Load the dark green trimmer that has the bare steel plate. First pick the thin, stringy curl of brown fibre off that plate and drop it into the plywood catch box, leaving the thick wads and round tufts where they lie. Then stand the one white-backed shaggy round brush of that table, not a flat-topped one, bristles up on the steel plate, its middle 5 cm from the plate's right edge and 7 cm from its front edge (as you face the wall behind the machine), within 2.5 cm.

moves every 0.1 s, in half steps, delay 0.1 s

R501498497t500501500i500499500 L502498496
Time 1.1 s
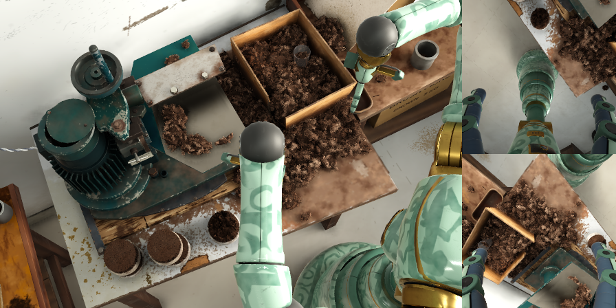C568 R550732375500600500467500406083t500451596i500549597e604708401 L501718323500600500533500594083t500550596i500451597e505686260

R492506498501496502500t500509500i500488500
R474516499501492506500t500512500
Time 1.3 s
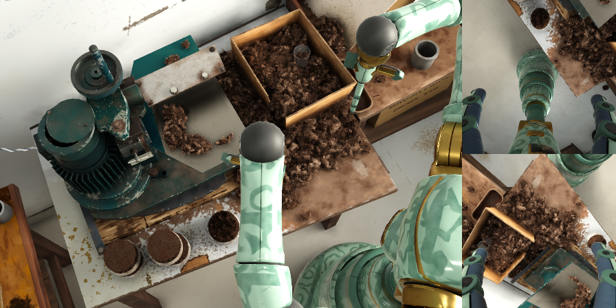C568 R549732375500600500468500405082t500453597i500546597e604707401 L501718322500600500533500594083t500550596i500451597e505686260

R453530500500486512500t500511500i500489500e476496503 L501500497
R436542501499480514500t500508499i500490499e466500506
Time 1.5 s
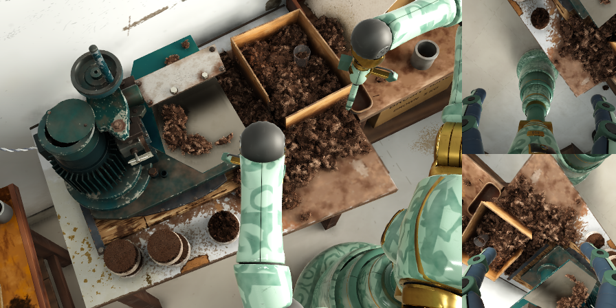C568 R544736376496600500472499404065t500462597i500537597e602707402 L501718322500600500533500594083t500550596i500451597e505686260

R425550503501476518500t500507500i500489500e458496504
R418556503501474521500i500489500e454490502
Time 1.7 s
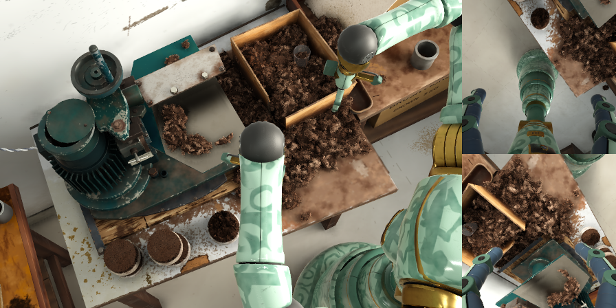C568 R536741376490599499481497402055t500466596i500531597e597707402 L501718323500600500533500594083t500550596i500451597e505686260

R414556505501474521500t500506500i500490500
R414556505501474521500t500506500i500495500
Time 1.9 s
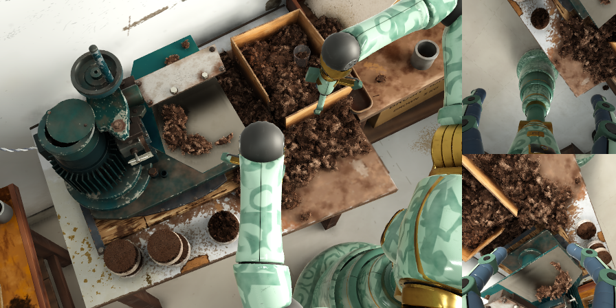C568 R526748377482598498491496400046t500469597i500526597e592705402 L501718323500600500533500594083t500550596i500451597e505686260

R414558505501472521500t500507500i500496500e439510499
R414558505501472521500t500507500
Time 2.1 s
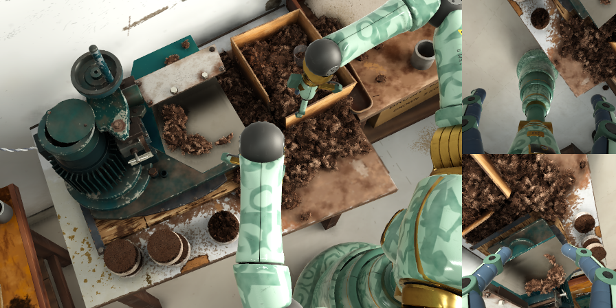C568 R516754378476597496502496400039t500473597i500523597e586706402 L501718322500600500533500594083t500550596i500451597e505686260

R415556502500474519500t500507499i500483496
R413554498501474521500t500503500i500499500
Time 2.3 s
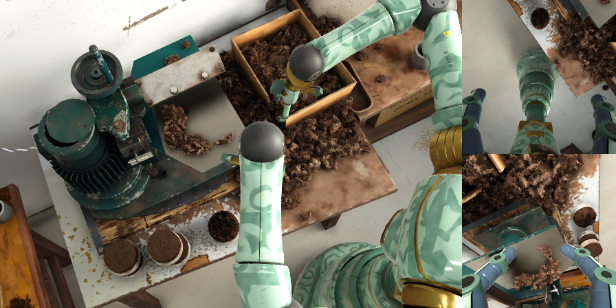C568 R507761378469595493512496401031t500477596i500520597e579708401 L501718323500600500533500594083t500550596i500451597e505686260

R416548492501474521500
R422540486501476518500i500507501
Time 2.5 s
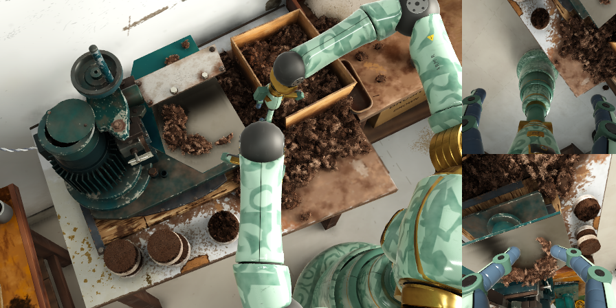C568 R497766377463592489522498403028t500478596i500518597e572710400 L501718323500600500533500594083t500550596i500451597e505686260

R436528482499480514500
R453518484500486512500e458510483
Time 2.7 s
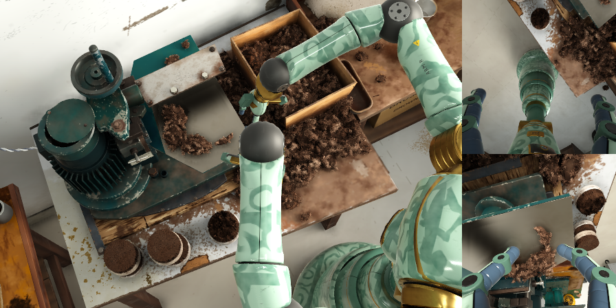C568 R489770376459590486530499405032t500478597i500521597e566713398 L501718323500600500533500594083t500550596i500451597e505685260

R474510488
R491502493501498502500
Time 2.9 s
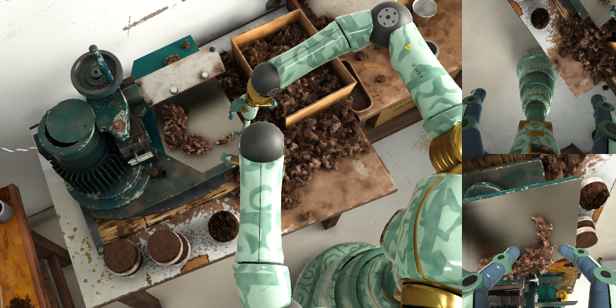C568 R486771375457589485533500406032t500478597i500521597e563713397 L501718322500600500533500594083t500550596i500451597e505686260

hold
hold
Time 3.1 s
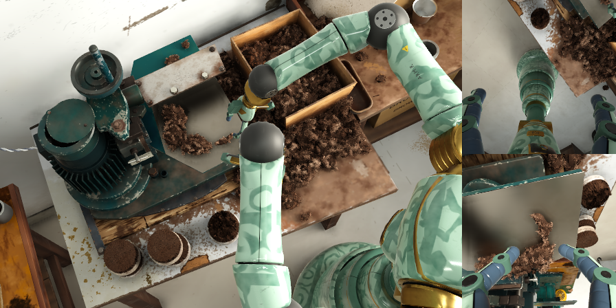C568 R486771374457589485533500406032t500478597i500521597e562713397 L501718322500600500533500594083t500550596i500451597e505686260

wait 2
R502496496
R504496495
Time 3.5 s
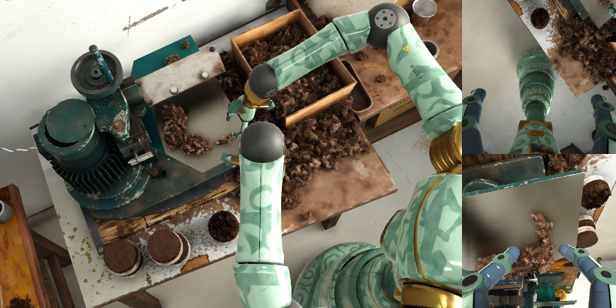C568 R486771374457589485533500406032t500478597i500521597e562713397 L501718323500600500533500594083t500550596i500451597e505686260

hold
hold
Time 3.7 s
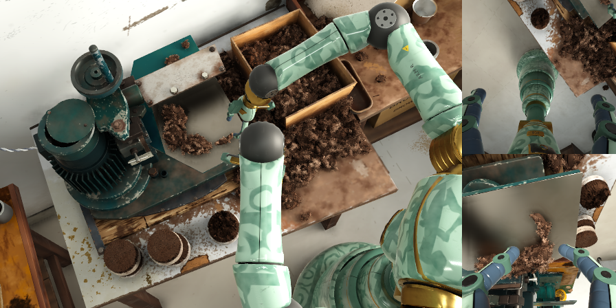C568 R486771374457589485533500406032t500478597i500521597e563713397 L501718322500600500533500594083t500550596i500451597e505686260

R501500497
R496512493
R489526490
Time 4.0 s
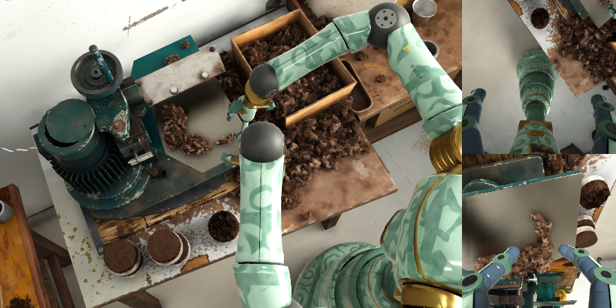C568 R486771374457589485533500406032t500478597i500521597e562713396 L501718323500600500533500594083t500550596i500451597e505686260

R487534489
R486536488
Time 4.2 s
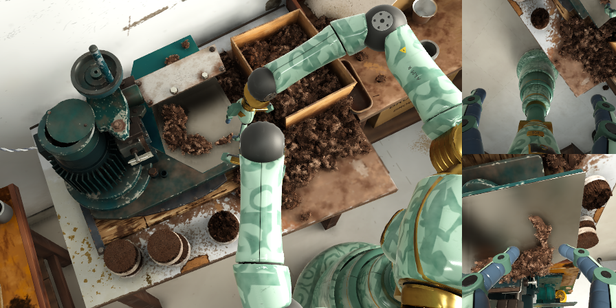C568 R484775373457589485533500406032t500478597i500521597e559715395 L501718323500600500533500594083t500550596i500451597e505686260

R487534489
R489528490
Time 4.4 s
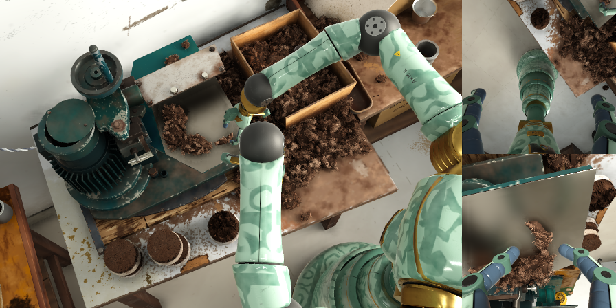C568 R482779372457589485533500406032t500478597i500521597e557717394 L501718323500600500533500594083t500550596i500451597e505686260

R496516493
hold
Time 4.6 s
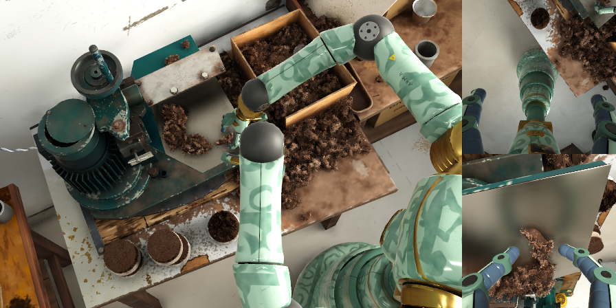C568 R481782372457589485533500406032t500478597i500521597e556718393 L501718322500600500533500594083t500550596i500451597e505686260

hold
Rt500505500i500495500
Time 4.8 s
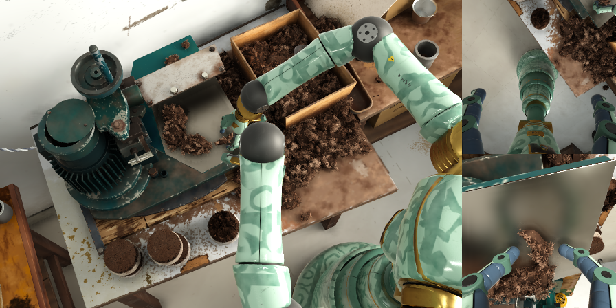C568 R481782372457589485533500406032t500478597i500521596e556718393 L501718322500600500533500594083t500550596i500451597e505686260

R501502497500500500500
Rt500505500
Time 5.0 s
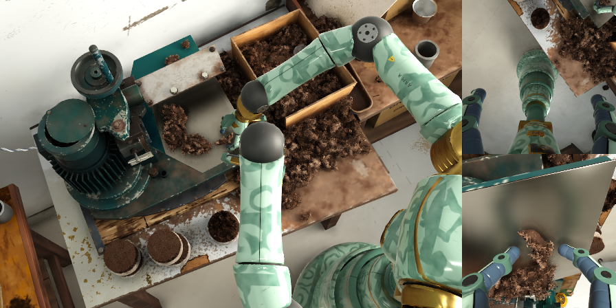C568 R481782372457589485533500406027t500481597i500519596e556718393 L501718322500600500533500594083t500550596i500451597e505686260

R503502498t500505500i500496500
Rt500505500i500496500
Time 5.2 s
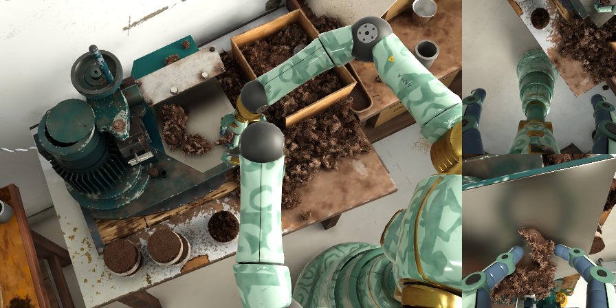C568 R481782372457589485533500406023t500482597i500517596e556718393 L501718322500600500533500594083t500550596i500451597e505686260

Rt500505500i500496500
Rt500505500i500496500
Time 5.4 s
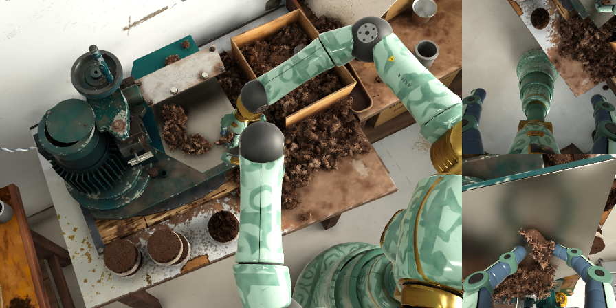C568 R481782372457589485533500406018t500485597i500514596e556718393 L501718322500600500533500594083t500550596i500451597e505686260

Rt500505500i500496500
Rt500505500i500496500
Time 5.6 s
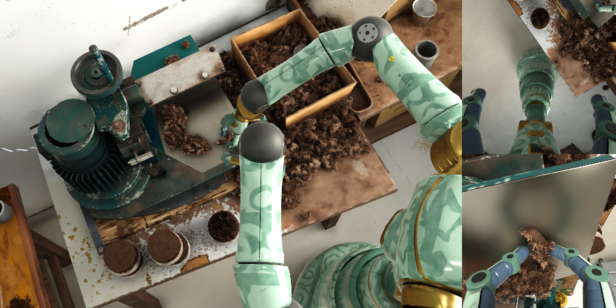C568 R481782372457589485533500406014t500488596i500512596e556718393 L501718322500600500533500594083t500550596i500451597e505686260

Rt500505500i500496500
Rt500505500i500496500
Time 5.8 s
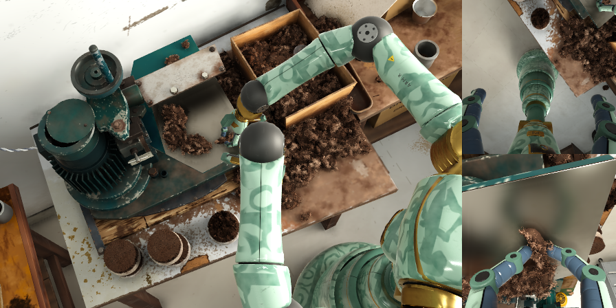C568 R481782372457589485533500406009t500490596i500510596e556718393 L501718322500600500533500594083t500550596i500451597e505686260

Rt500505500i500496500
Rt500505500i500495500
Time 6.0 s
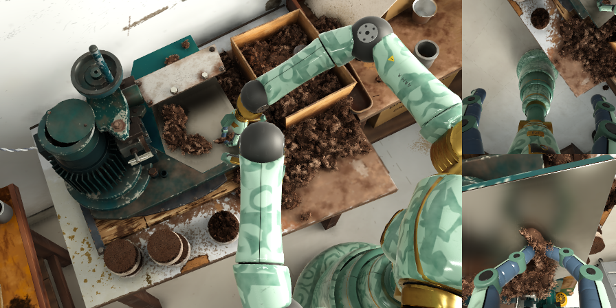C568 R481782372457589485533500406005t500493596i500509597e556718393 L501718322500600500533500594083t500550596i500451597e505686260

Rt500505500i500501500
Rt500505500
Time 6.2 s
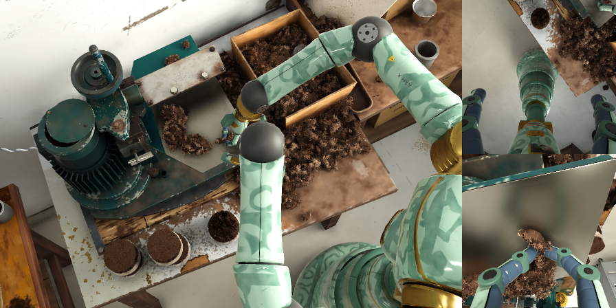C568 R481782372457589485533500406002t500495597i500508597e556718393 L501718322500600500533500594083t500550596i500451597e505686260

Rt500505500
Rt500505500
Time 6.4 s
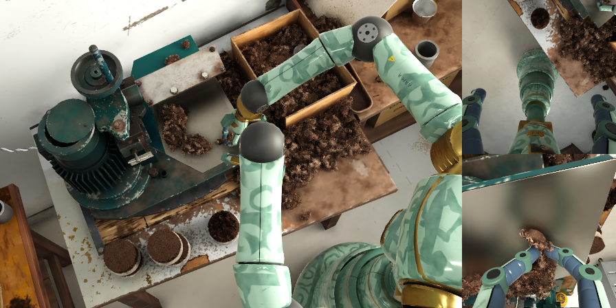C568 R481782372457589485533500406002t500497597i500510597e556718393 L501718322500600500533500594083t500550596i500451597e505686260

Rt500502499i500497499
Rt500505497i500490496
Rt500507496i500486495
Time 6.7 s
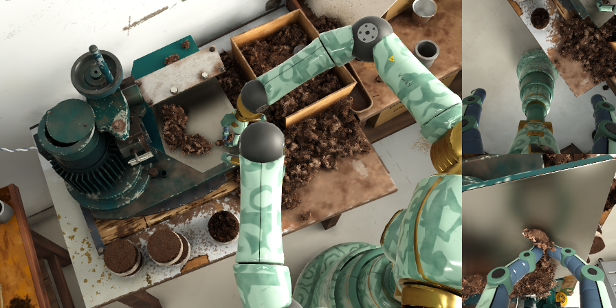C568 R481782372457589485533500406000t500499596i500510597e556718393 L501718322500600500533500594083t500550596i500451597e505686260

R505498497
R511482498
R515462502
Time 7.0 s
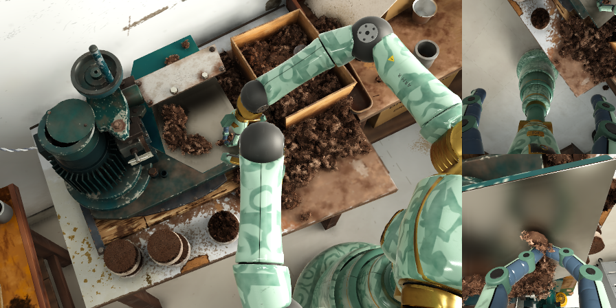C568 R481782372457589485533500406000t500499596i500509597e557718394 L501718322500600500533500594083t500550596i500451597e505686260

R518454503t500505498i500492497e518476510
R517460501t500504498i500493497e515478505
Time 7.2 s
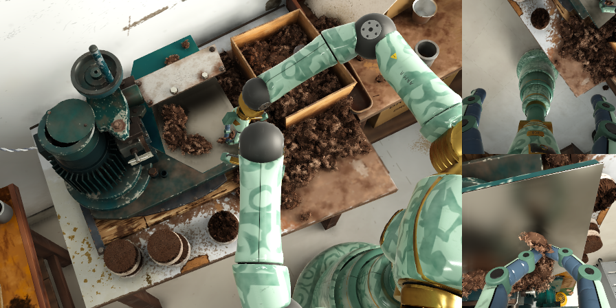C568 R483777372457589485533500406000t500499597i500509597e559715395 L501718323500600500533500594083t500550596i500451597e505685260

R510474501
hold
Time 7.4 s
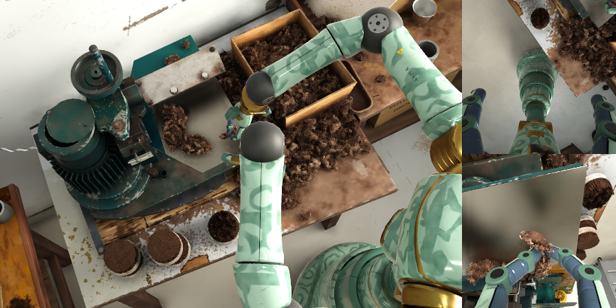C568 R484773373457589485533500406000t500498597i500509597e560713396 L501718322500600500533500594083t500550596i500451597e505686260

hold
hold
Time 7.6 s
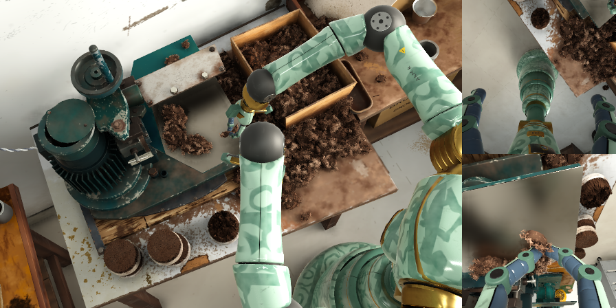C568 R484773373457589485533500406000t500498597i500509597e561713396 L501718322500600500533500594083t500550596i500451597e505685260

R513498511500504500500
R528498528501512502500
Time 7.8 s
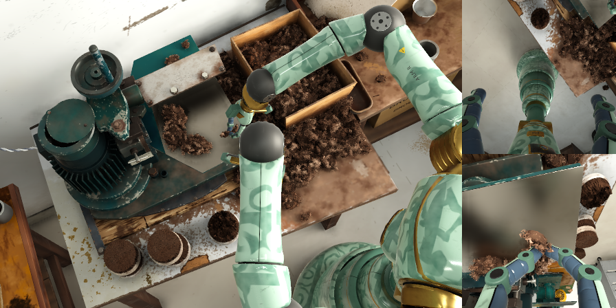C568 R485773373457589485533500406000t500498597i500509597e562713396 L501718322500600500533500594083t500550596i500451597e505685260

R544498546501518502500
R555500560501524502500
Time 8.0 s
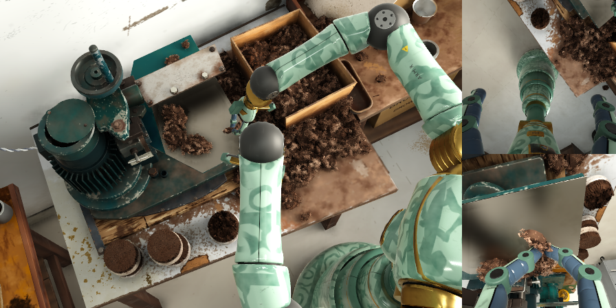C568 R488773377456589488528501404000t500498597i500509597e567714399 L501718322500600500533500594083t500550596i500451597e505685260

R560504569501528502500
R562508573499530503500e566508517
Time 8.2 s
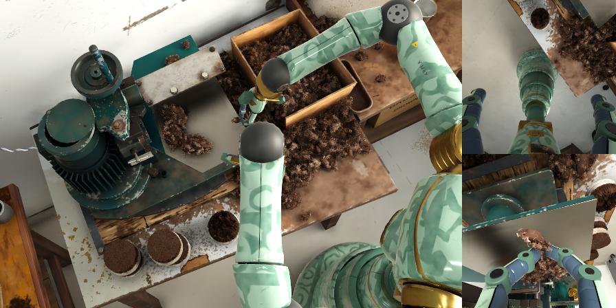C568 R494773385454589492518501402000t500498597i500509597e575715401 L501718323500600500533500594083t500550596i500451597e505685260

R560516576499530503500e559516514
R556522578501530502500e553522510
